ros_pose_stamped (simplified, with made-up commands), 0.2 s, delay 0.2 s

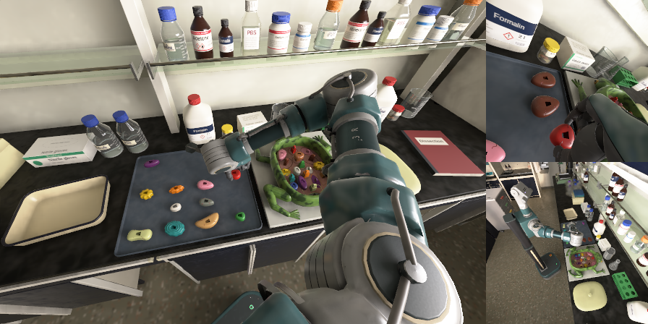R 458 -278 57, -1 0 -100, 46 -89 0, 23, tips 15 20 124, 15 73 125, 6 44 65, -10 41 58, -22 41 53. Base. Head -38 49. Camera 115 -51 596, 51 -40 -76, -61 -79 0
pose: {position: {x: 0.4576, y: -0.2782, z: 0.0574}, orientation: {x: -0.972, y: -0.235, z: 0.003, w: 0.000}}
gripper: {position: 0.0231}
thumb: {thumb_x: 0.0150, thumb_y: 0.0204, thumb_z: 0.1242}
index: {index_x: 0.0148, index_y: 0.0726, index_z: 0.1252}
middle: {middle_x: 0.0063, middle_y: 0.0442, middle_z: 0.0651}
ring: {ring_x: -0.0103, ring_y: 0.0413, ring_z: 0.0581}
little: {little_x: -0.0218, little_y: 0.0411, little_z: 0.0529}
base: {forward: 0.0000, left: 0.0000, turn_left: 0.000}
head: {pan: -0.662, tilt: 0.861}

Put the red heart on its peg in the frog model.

pose: {position: {x: 0.4495, y: -0.3351, z: 0.0972}, orientation: {x: -0.917, y: -0.400, z: 0.004, w: 0.002}}
gripper: {position: 0.0079}
thumb: {thumb_x: 0.0152, thumb_y: 0.0269, thumb_z: 0.1233}
index: {index_x: 0.0152, index_y: 0.0665, index_z: 0.1243}
middle: {middle_x: 0.0063, middle_y: 0.0444, middle_z: 0.0650}
ring: {ring_x: -0.0105, ring_y: 0.0415, ring_z: 0.0579}
little: {little_x: -0.0213, little_y: 0.0408, little_z: 0.0530}
base: {forward: 0.0000, left: -0.0001, turn_left: 0.000}
head: {pan: -0.659, tilt: 0.861}
